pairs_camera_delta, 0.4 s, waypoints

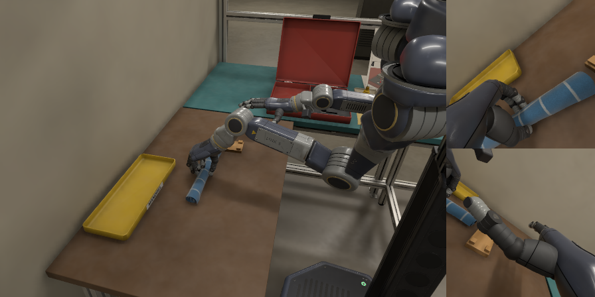R 141 -91 1160, -46 65 61, -84 -53 -6, 96, tips 121 32 36, 26 139 101, 4 148 107, -17 141 102, -39 124 85. L -62 73 1013, 0 83 56, 97 13 -19, 25, tips 15 -25 125, 24 -65 126, 6 -65 126, -10 -41 58, -21 -40 52. Base. Camera 1508, 0 -82 -57

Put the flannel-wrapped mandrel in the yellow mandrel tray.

R: position x=+1 y=+0 z=+0 rotation rx=+0.1 ry=+0.0 rz=+0.0 grip=-1 thumb thumb_x=+0 thumb_y=+0 thumb_z=+0 index index_x=+0 index_y=-1 index_z=+1 middle middle_x=+0 middle_y=+0 middle_z=+0 ring ring_x=+0 ring_y=+0 ring_z=+0 little little_x=+0 little_y=+1 little_z=-1 | L: position x=+0 y=-34 z=-23 rotation rx=+0.2 ry=-0.2 rz=+0.2 grip=-15 thumb thumb_x=+3 thumb_y=-32 thumb_z=-12 index index_x=-3 index_y=+17 index_z=-6 middle middle_x=-1 middle_y=+16 middle_z=-7 ring ring_x=+0 ring_y=-1 ring_z=-2 little little_x=+0 little_y=-1 little_z=-1 | base forward=+0 left=+0 turn_left=+0.0
